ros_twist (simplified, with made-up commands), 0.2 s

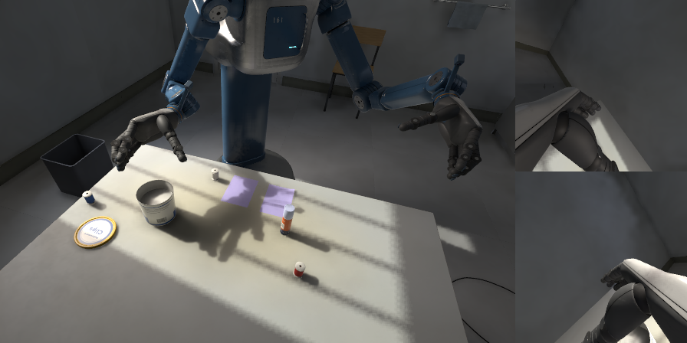R 477 -605 239, 94 -18 -28, -13 -97 18, 136, tips 21 -13 176, 30 146 178, 6 147 178, -18 146 173, -40 144 147. L 846 29 338, 7 -96 -28, -98 -12 17, 136, tips 21 15 175, 30 -148 177, 6 -149 178, -18 -150 173, -40 -147 146. Camera 1119 -658 717, -64 40 -66, 48 88 6

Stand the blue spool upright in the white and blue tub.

right_twist: {linear: {x: -0.108, y: -0.028, z: -0.123}, angular: {x: 0.21, y: 0.34, z: 0.30}}
right_gripper: {position: 0.129}
right_thumb: {thumb_x: 0.001, thumb_y: -0.006, thumb_z: -0.001}
right_index: {index_x: 0.000, index_y: -0.005, index_z: -0.002}
right_middle: {middle_x: 0.000, middle_y: -0.019, middle_z: 0.000}
right_ring: {ring_x: 0.000, ring_y: 0.000, ring_z: 0.000}
right_little: {little_x: 0.001, little_y: 0.005, little_z: 0.001}
left_twist: {linear: {x: 0.000, y: 0.001, z: 0.000}, angular: {x: 0.00, y: 0.00, z: 0.00}}
left_gripper: {position: 0.136}
left_thumb: {thumb_x: 0.000, thumb_y: 0.000, thumb_z: 0.000}
left_index: {index_x: 0.000, index_y: 0.000, index_z: 0.000}
left_middle: {middle_x: 0.000, middle_y: 0.000, middle_z: 0.000}
left_ring: {ring_x: 0.000, ring_y: 0.000, ring_z: 0.000}
left_little: {little_x: 0.000, little_y: 0.000, little_z: 0.000}
